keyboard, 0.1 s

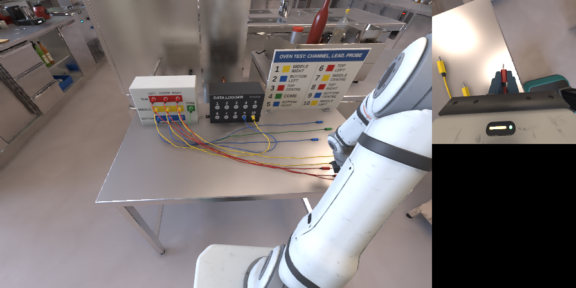R 507 574 366, 50 86 -11, -22 0 -98, 12. Base. Head 3 46. Camera 591, 0 72 70, 100 0 0

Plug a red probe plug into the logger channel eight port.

> a8 r10 w5 q3 x12
